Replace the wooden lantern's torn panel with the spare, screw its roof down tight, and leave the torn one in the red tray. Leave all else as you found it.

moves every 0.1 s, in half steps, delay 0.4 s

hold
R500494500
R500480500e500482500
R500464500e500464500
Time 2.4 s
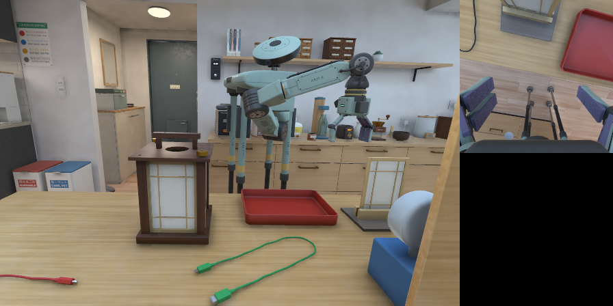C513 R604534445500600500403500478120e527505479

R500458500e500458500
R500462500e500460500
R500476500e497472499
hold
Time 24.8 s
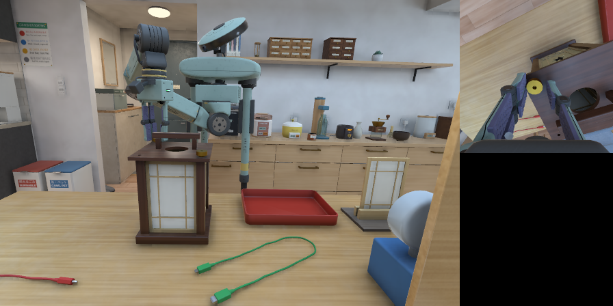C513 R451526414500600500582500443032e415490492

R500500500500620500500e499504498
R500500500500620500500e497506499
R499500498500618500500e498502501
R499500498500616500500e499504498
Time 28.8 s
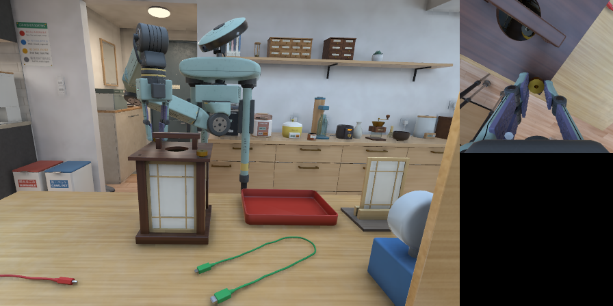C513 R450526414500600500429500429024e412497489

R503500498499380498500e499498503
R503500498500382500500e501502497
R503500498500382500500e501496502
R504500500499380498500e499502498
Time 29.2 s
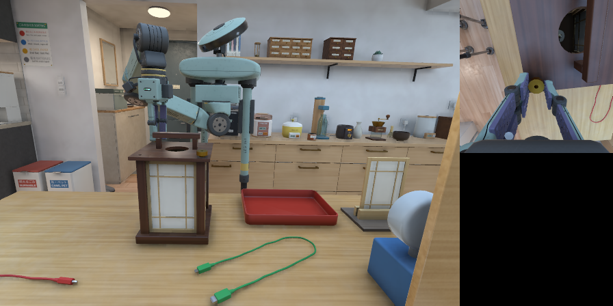C513 R450526414500600500511500401024e413497489

R504500500499380498500e499498503
R503500501500382500500e500502500
R503500501500396500500e498514492
R503500501502422499510
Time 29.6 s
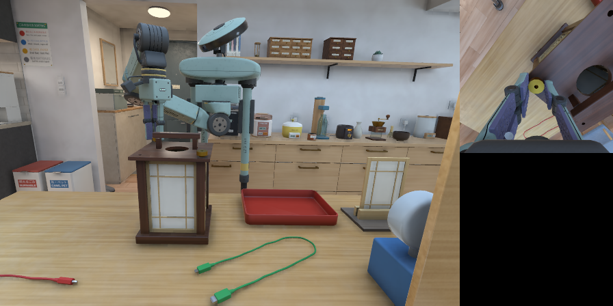C513 R450526414500600500584500446024e413497489

R503500501502484499508e501502497
R502500499500550500500
R500500500500594500500e505472516
R500500500499612498500e507464519
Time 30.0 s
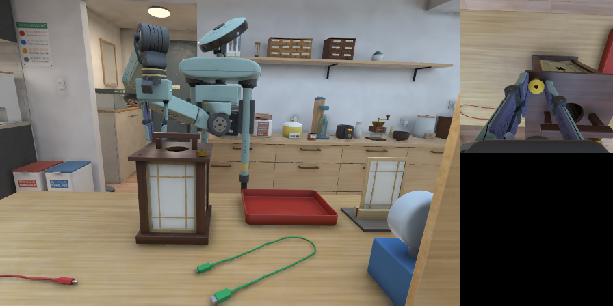C513 R451526414500600500598500518026e412499488

R500500500500618500500e509462520
R500500500500618500500e513462518
R499500498500618500500
R497500499500618500500e504488507
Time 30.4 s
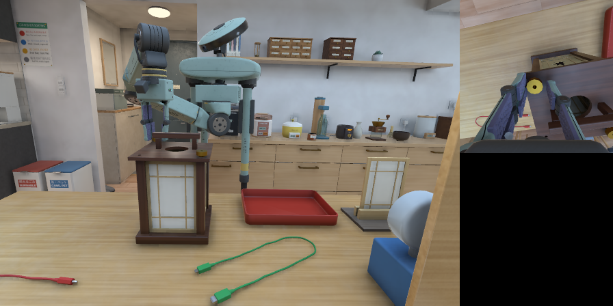C513 R451526414500600500592500461032e413494490

R498500501500616500500e497504499
R500500500500618500500
R500500500500620500500e498502501
R500498500500620500500e497504499
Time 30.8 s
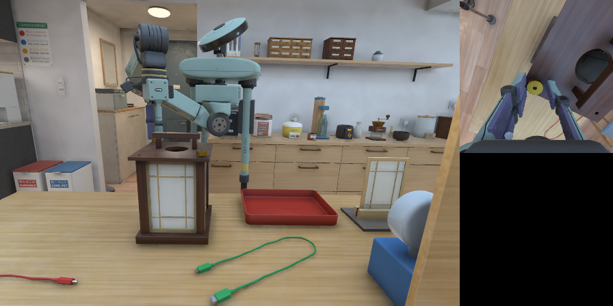C513 R451526413500600500538500408032e415488493

R500500500500618500500e497504499
R500500500500618500500e499504498
R500500500500618500500
R500500500500620500500e500502500
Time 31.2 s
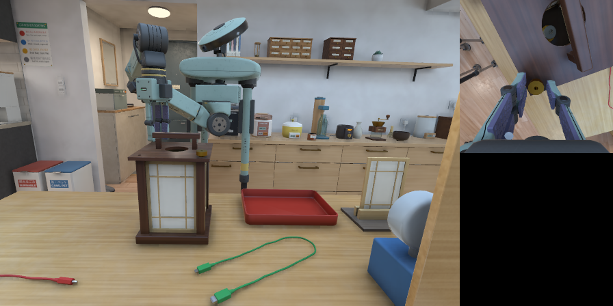C513 R451526414500600500442500418032e415488493

R500500500500620500500e498502501
R500502500500616500500e497504499
R498500501500618500500e499502498
R501500502500620500500e500500500
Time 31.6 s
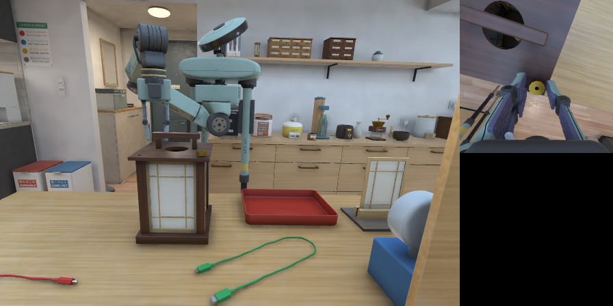C513 R451526414500600500400500494032e415488493

R500500500500618500500e499502498
R500500500500618500500e501498502
R500500500500620500500e499504498
R500498500500618500500
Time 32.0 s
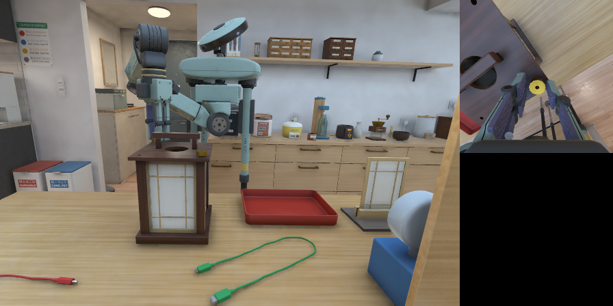C513 R451526414500600500432500574032e415489493

R502500499499604498500e500498500
R500500500500578500486e497504499
R500502500500516500500
R500500500500450500500
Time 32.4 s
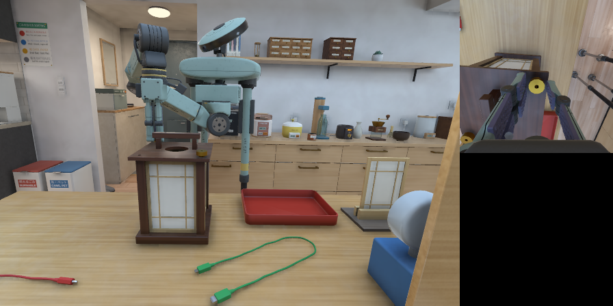C513 R451526414500600500514500599032e415488493

R501500502500408500500
R500500500500388500500e491534484
R500500500500382500500
R499500498500380500493e498512492
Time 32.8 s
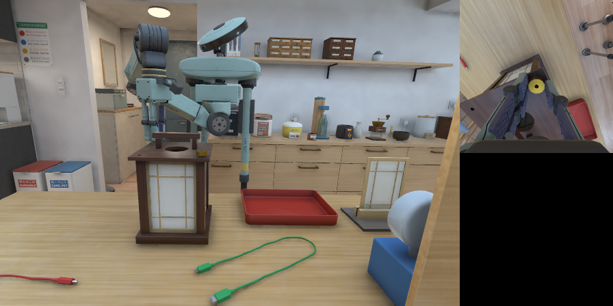C513 R451526414500600500529500596025e414491492

R501500497500382500504e501502497
R501500497500380500500e501496502
R501500497500382500500e501502497
R502500499500380500500e501496502
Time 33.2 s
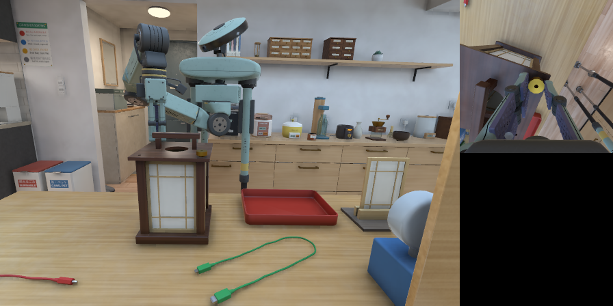C513 R451526414500600500447500585024e413497489

R503500498499380498500e499504498
R503500498499378498500e501502497
R505500497500382500500e501504495
R505500497500380500500e502498496
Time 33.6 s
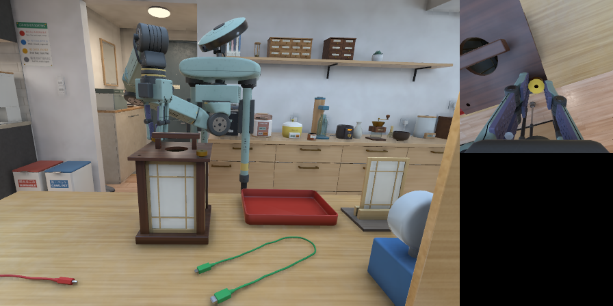C513 R450526414499600500401499512024e413497489

R505500497499378498500e501500497
R503502498501378497500e500498500
R503502498499380498500e501500497
R505500497499382498500e502498499
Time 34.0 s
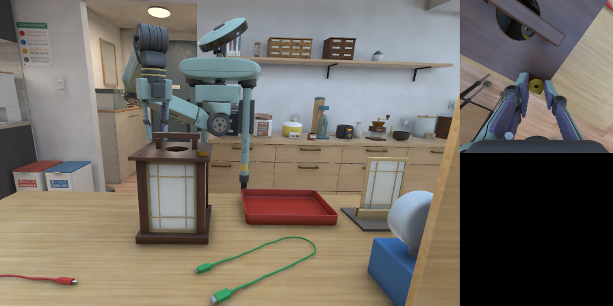C513 R450526414499600500429500430024e413497489

R505500497499380498500e501502497
R503500498500380500500e502498499
R503500498500382500500e500500500
R503500498499382498500e500498500
